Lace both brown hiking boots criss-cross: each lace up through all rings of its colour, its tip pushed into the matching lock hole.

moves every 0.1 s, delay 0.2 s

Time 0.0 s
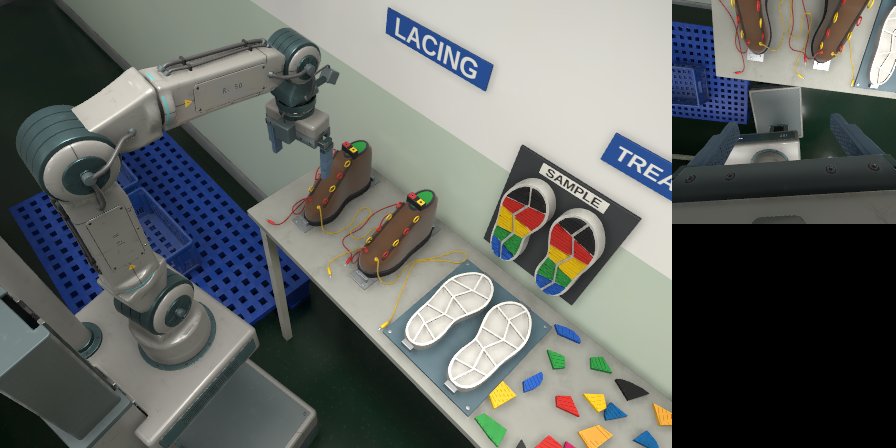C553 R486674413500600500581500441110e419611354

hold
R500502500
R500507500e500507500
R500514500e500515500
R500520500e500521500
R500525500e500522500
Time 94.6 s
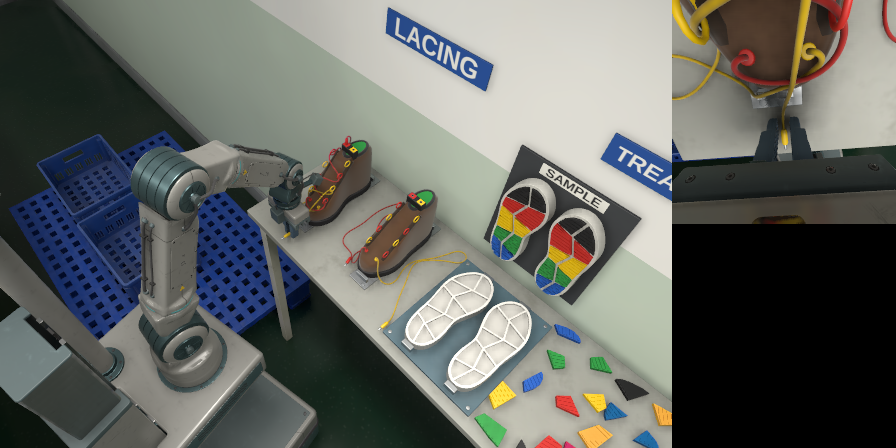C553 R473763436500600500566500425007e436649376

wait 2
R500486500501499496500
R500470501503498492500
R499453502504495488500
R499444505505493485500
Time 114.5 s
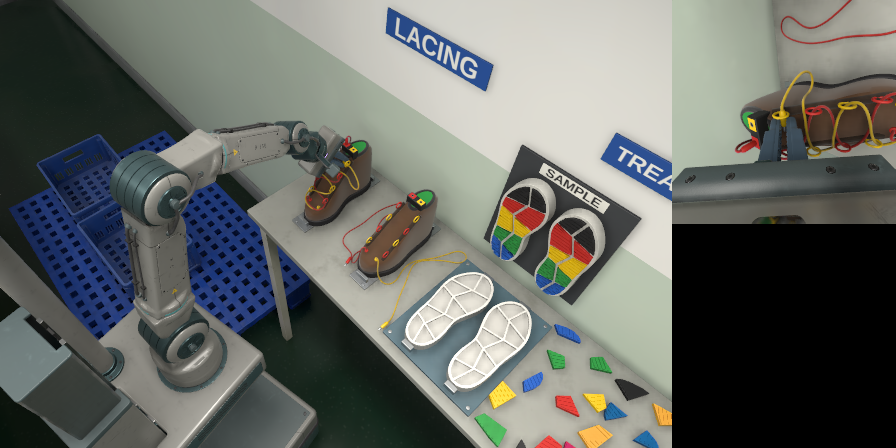C553 R505725466549575544444566450006e429647372

R478491478483483499500
R473503474480478499500
R469518470478473499500
R466529466476469500500
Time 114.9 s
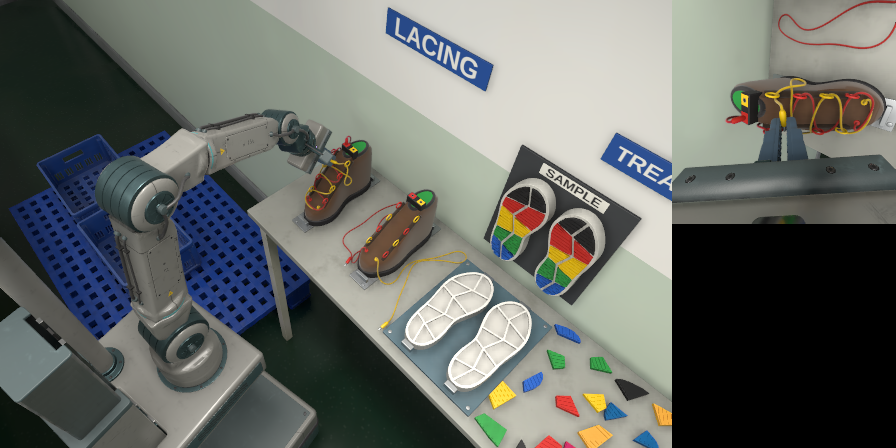C553 R496722459541583537460553425006e424645367

R465534465476467502500
R466535465477466503500
R466535465479465505500
R466536465481464506500
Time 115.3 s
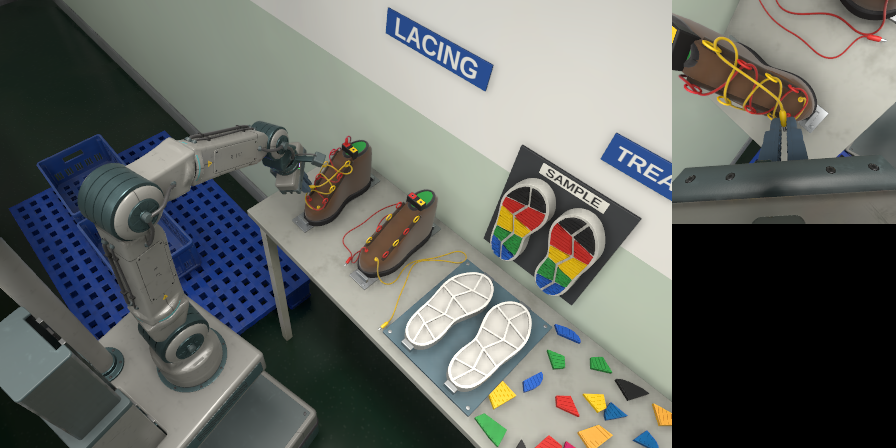C553 R481735444525594522502523403006e420645363

R468538468483463508500
R472540472484464509500
R482536482488472508500
R491529492493481506500
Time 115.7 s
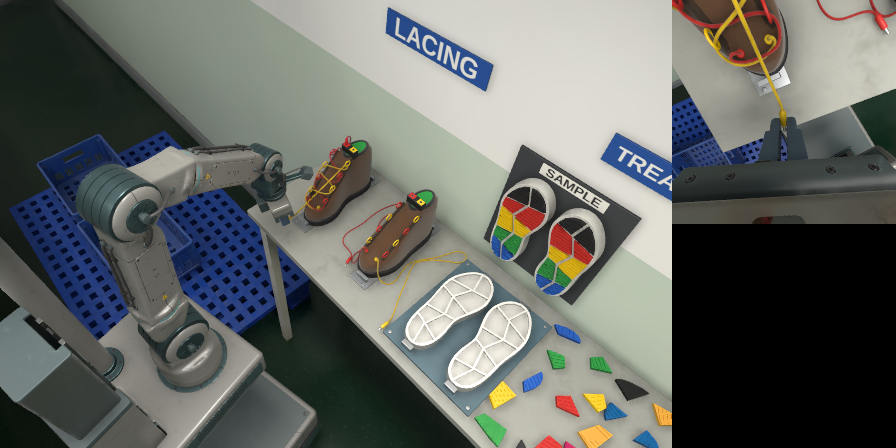C553 R467751431506600506551502414006e422645364

R503521503497490503500
R511515510499496501500
R510507509
R504502503500500500510
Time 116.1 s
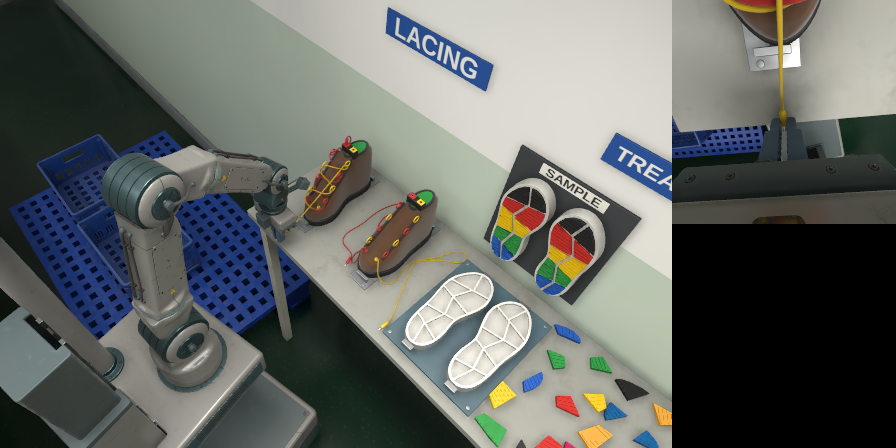C553 R467761431500600500566500425006e429647372

R500499500500500499509
hold
hold
R501500501
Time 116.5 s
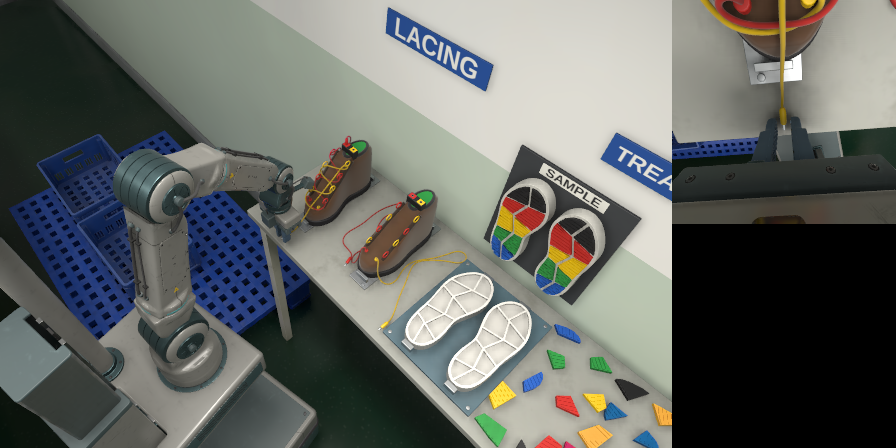C553 R467762432500600500566500425015e430647373

R508500507
R514500512
R511502509e512504506
R504503503e508502502
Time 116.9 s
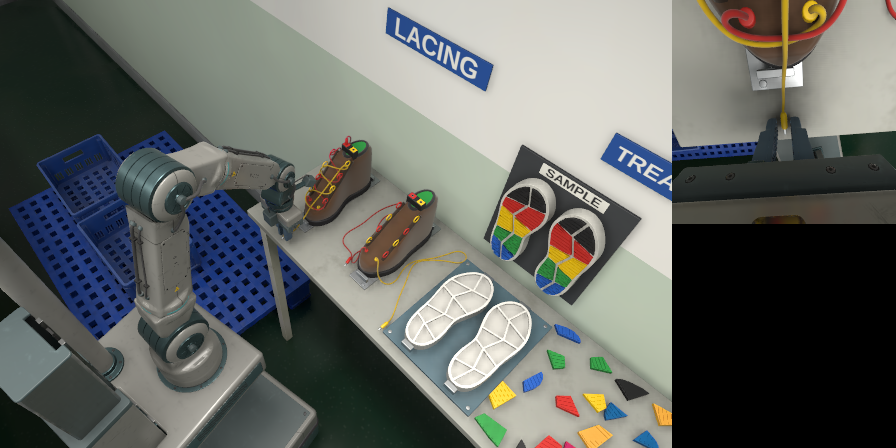C553 R471762434500600500566499425015e432648376

R500502500
hold
hold
hold
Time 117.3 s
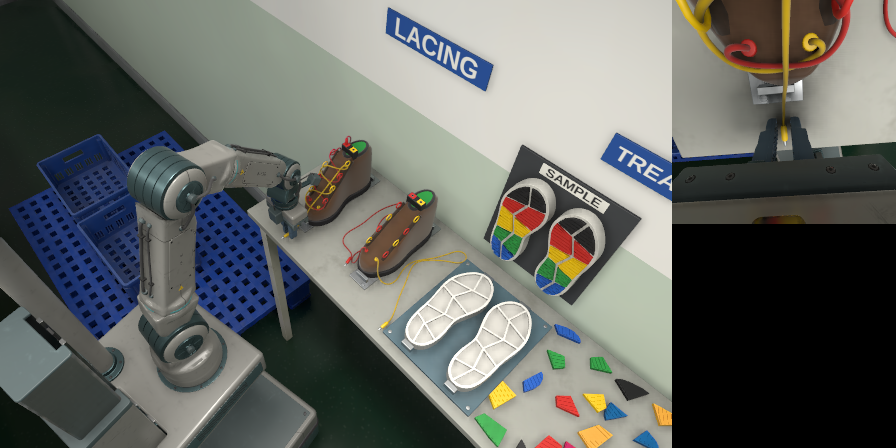C553 R471763435500600500566500425015e434648376

hold
hold
R500500500500500500485
hold
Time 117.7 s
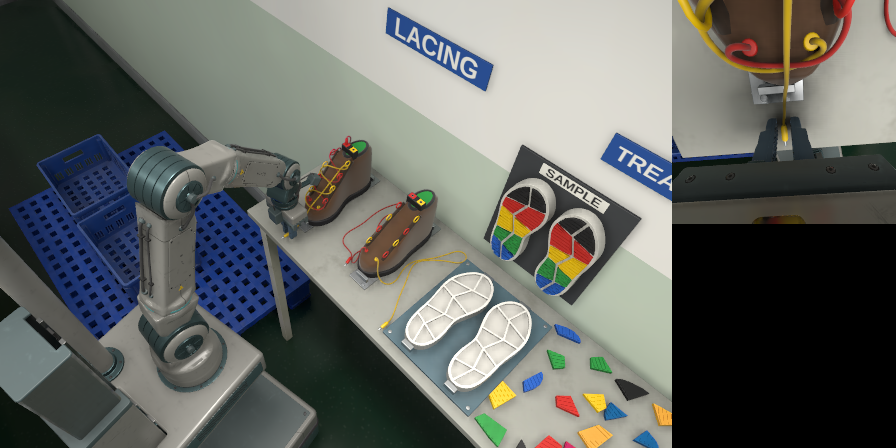C553 R471763435500600500566500425015e434648376

hold
hold
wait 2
R499488497501498501500
R497473494501496502500
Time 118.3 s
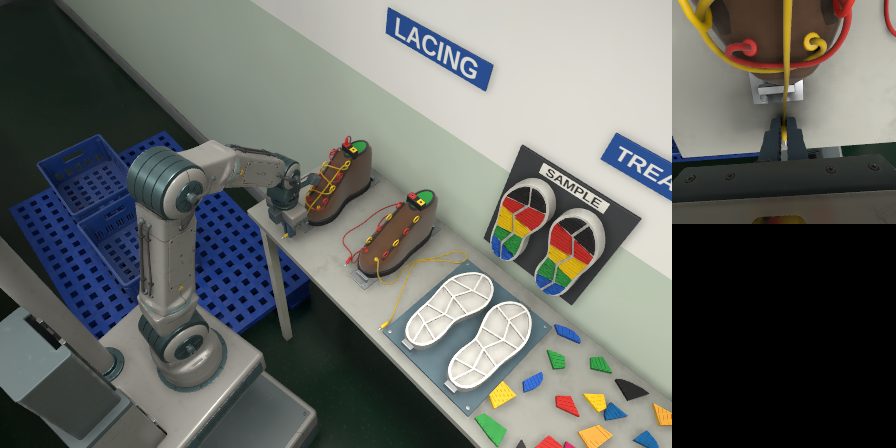C553 R471763435500600500566500425007e434648376

R495456490501492504500
R494446488500489507500
R493440487502488507500
R493439487505490506500
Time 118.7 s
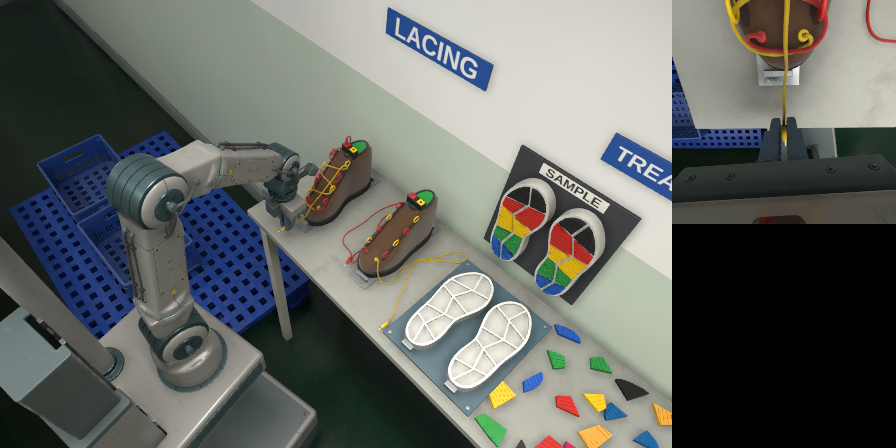C553 R470746432495600501574505433007e426646367

R493439487509493503500
R494439487512495501500
R496438489514496499500
R501438493515497497500
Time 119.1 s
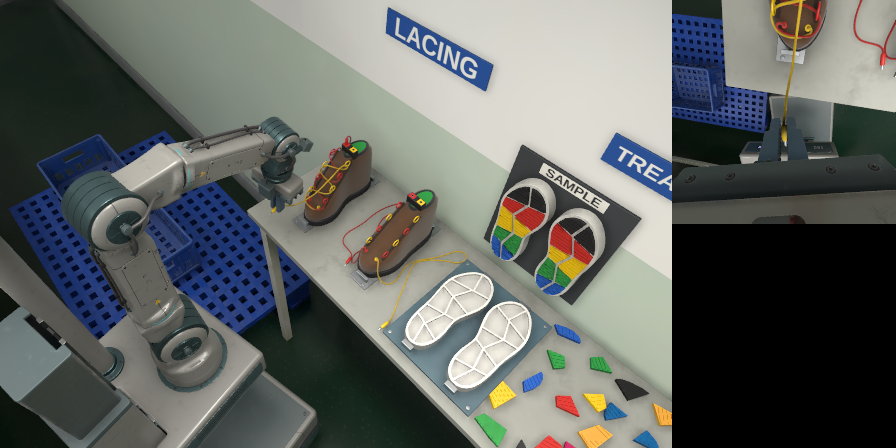C553 R467719426490599513581516444007e412645355

R508440500515498497500
R516441506515499497500
R524445513515499496500
R530449519515499496500
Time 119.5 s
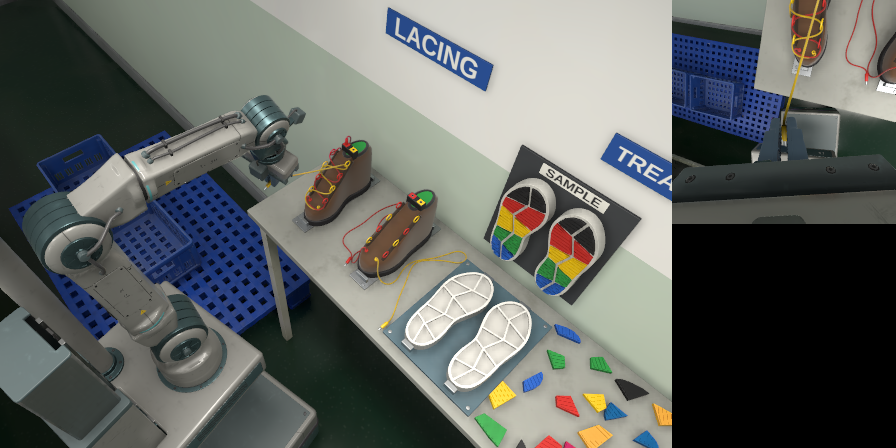C553 R470693426494594534584523451007e405646349

R536455525515499496500
R540459528515499495500
R541460529515499495500
R541460530515499495500
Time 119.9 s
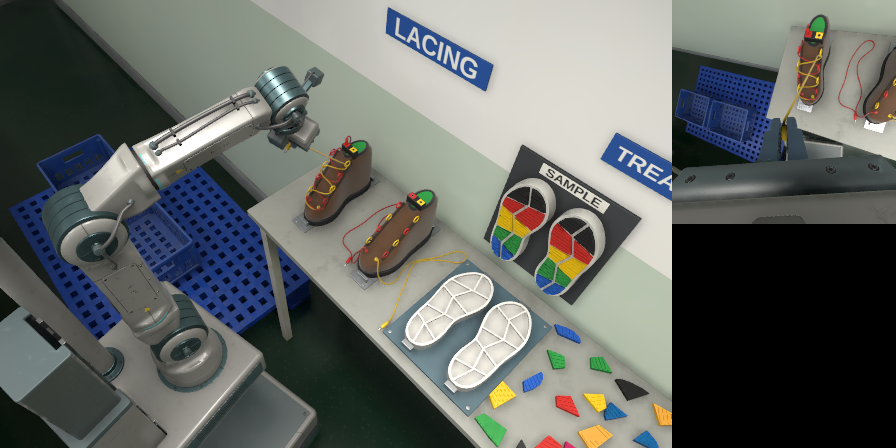C553 R484673435499585553586527458007e414645354

R542460530515499495500
R541460530515500495500
R541461529515500494500
R541465528514500494500
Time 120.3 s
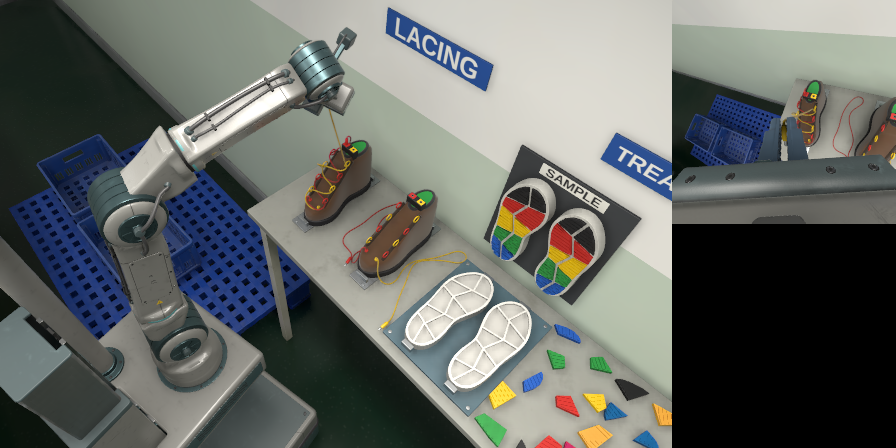C553 R502655446504572569589528465007e427645363

R538479522512500495500
R534497515510500496500
R529521505511501496500
R526542497512501495500
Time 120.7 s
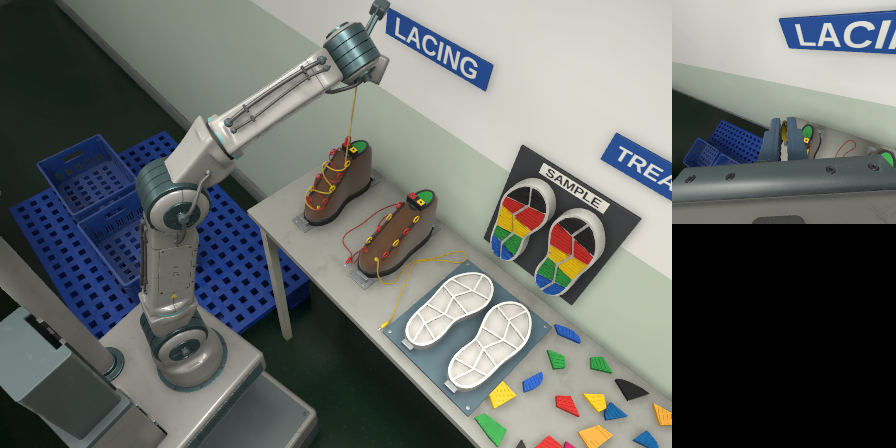C553 R517646455509558581592527470007e440648370

R522553490513501494500
R521558489513500494500
R518560490512500494500
R514561493512501493500
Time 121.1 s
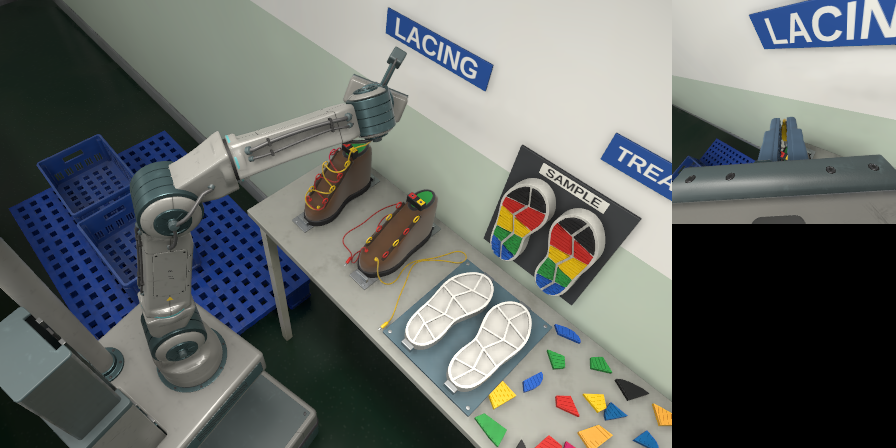C553 R527667451514541590594524475007e436647366

R506561497513502492500
R499560503513503491500
R492551510511504491500
R485538516509506490500
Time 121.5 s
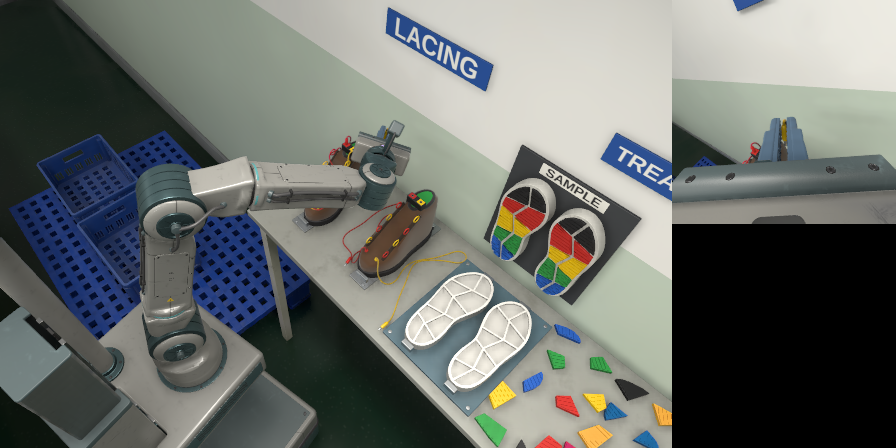C553 R530693450520522595595518476007e440648366

R480524522507508490500
R478514524506509491500
R477509526505510491500
R477507525504510491500
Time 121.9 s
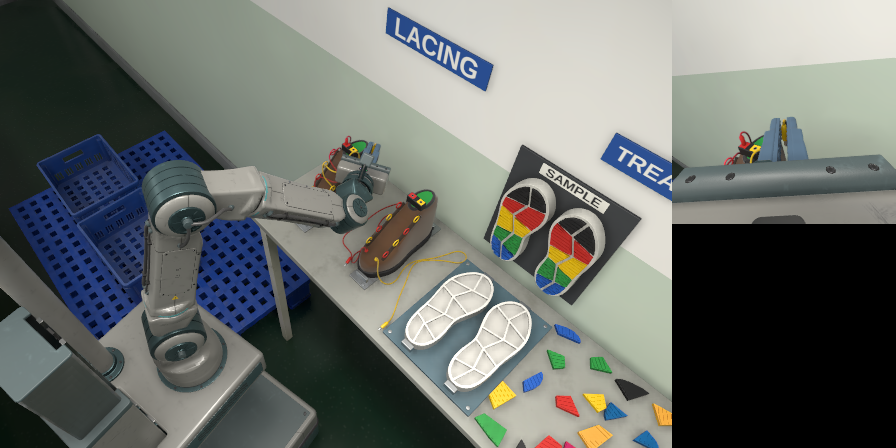C553 R523705458532508594594508467007e440648369

R480507523503508494500
R483506519502505496500
R491504511
hold
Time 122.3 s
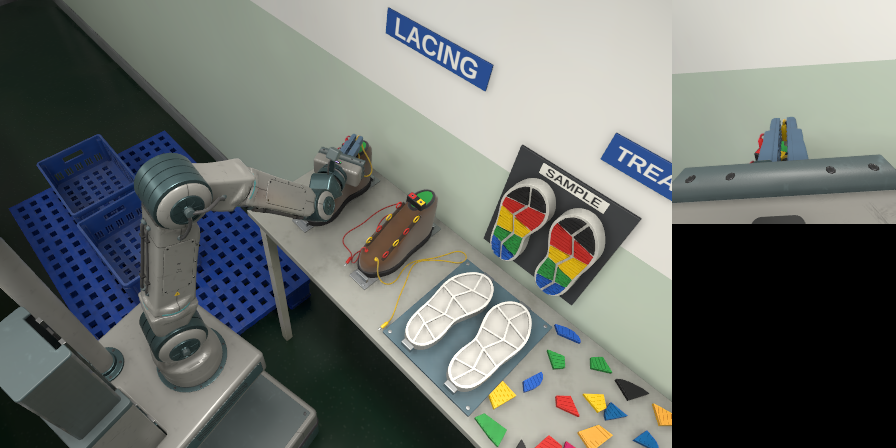C553 R514708468543501590590500457007e438648373

R500499499
hold
hold
hold
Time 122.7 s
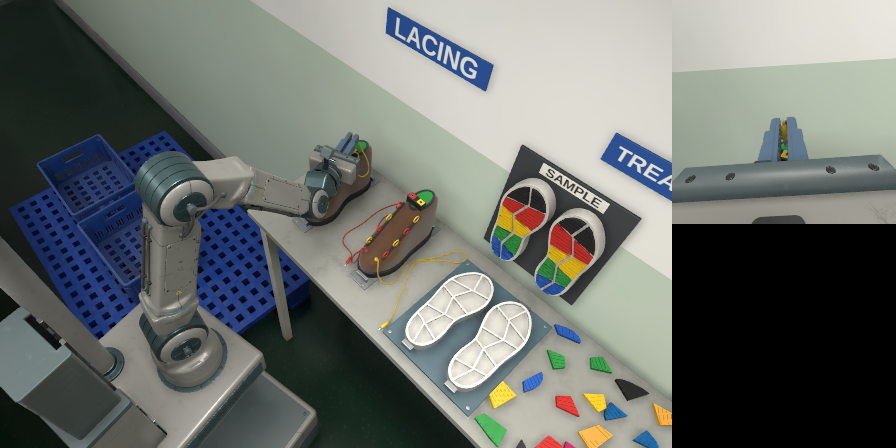C553 R513708469544500590590500456007e438648373

hold
R501502500
R501504500
R501506500500501499500
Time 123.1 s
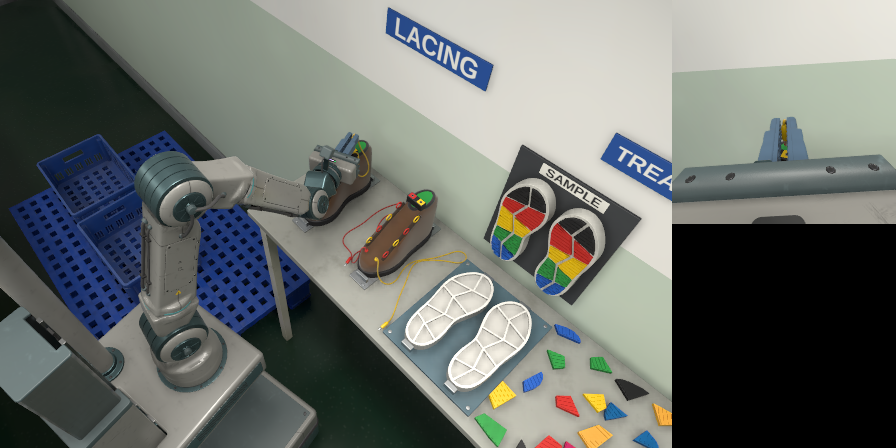C553 R513709469544500590590500456007e438649373

R501506500
R500506500
R500506500
R500505500
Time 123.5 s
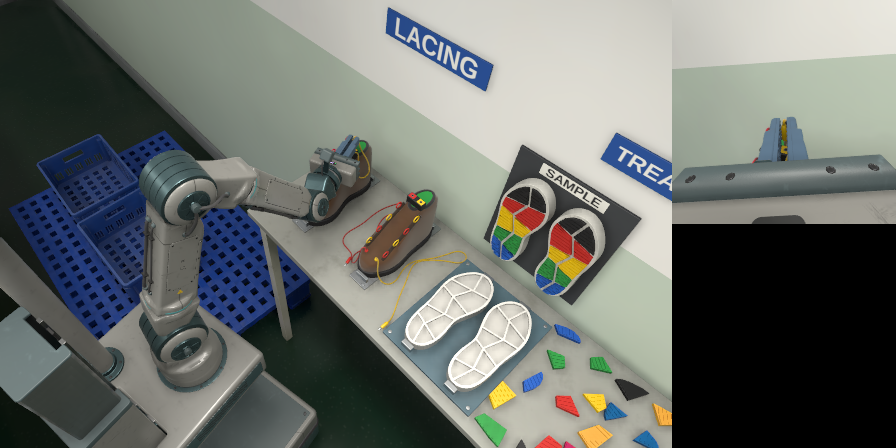C553 R514711469544500590590499456007e439649375

R500505500
R500506500
R501508501
R501508501
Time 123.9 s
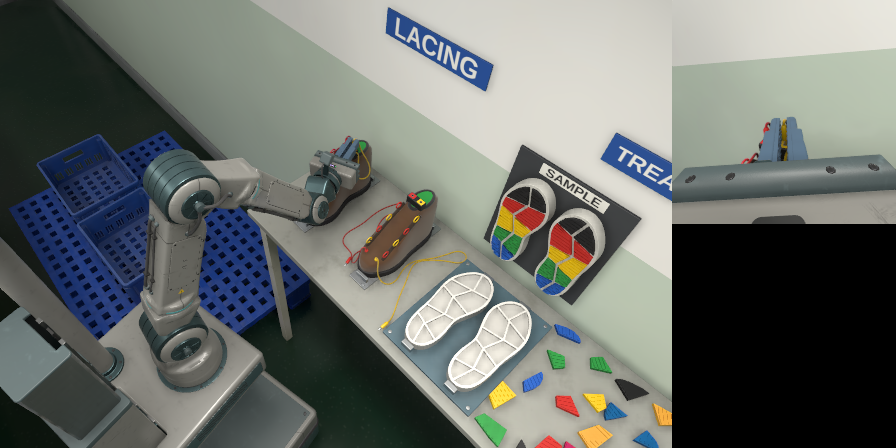C553 R513713469544499590590499456007e441650376

R501508501e506502500
R501507501
R501501501500500500500
R501501501498500501500
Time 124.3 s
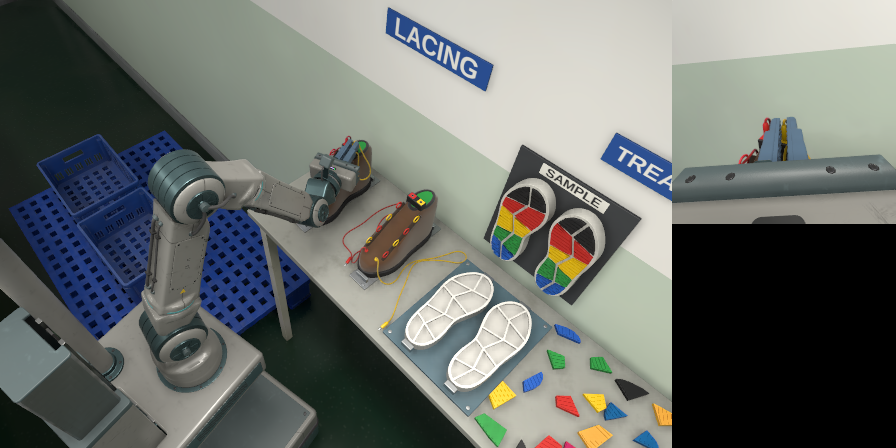C553 R513714469544498590590499456007e443650376

hold
hold
R500501501500500500500
hold
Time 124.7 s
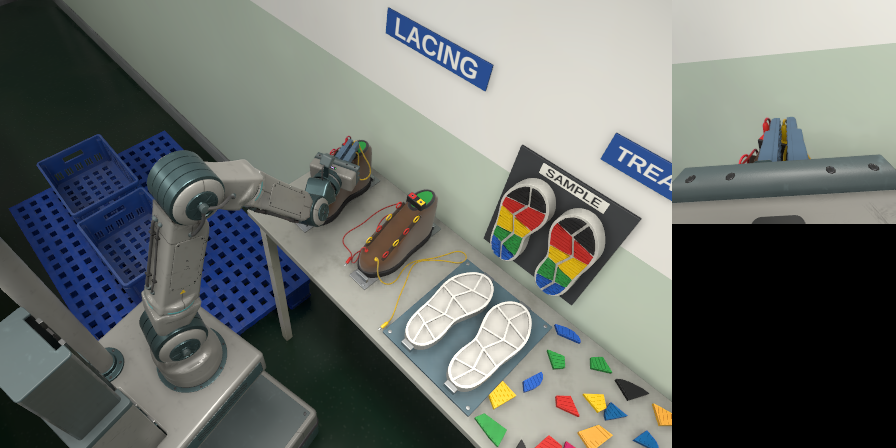C553 R514714469544499590590499456007e442650375

R500501501500500500510
R500501501499500500500
hold
R497497493
R492495483
